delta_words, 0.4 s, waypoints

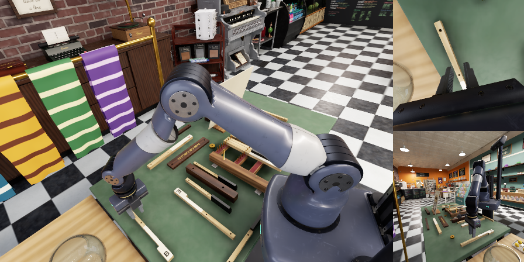R -256 666 405, 1 100 0, 72 -1 70, 24. Base. Camera 712, -4 61 79, 100 6 0

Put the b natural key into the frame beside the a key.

R left 8 down 1 near 4 ccw 3 B500500500
